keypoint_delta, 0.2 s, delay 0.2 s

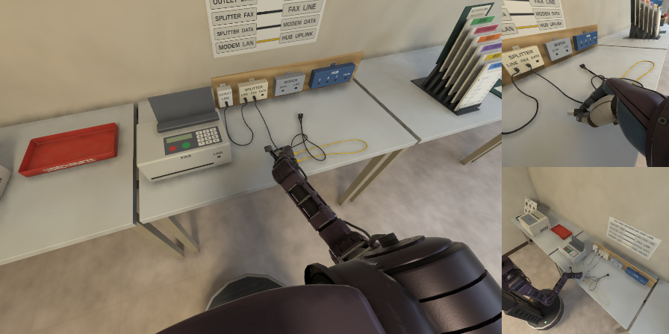R 90 602 486, -46 69 56, 78 0 63, 0, tips 11 31 105, 14 49 107, 5 38 53, -8 36 48, -18 35 43. Base. Head -19 55. Camera 655, 0 82 57, 100 0 0

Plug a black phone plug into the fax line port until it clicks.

R500500501t503512496i502488496m500500500r500500500l500500499 B491522490
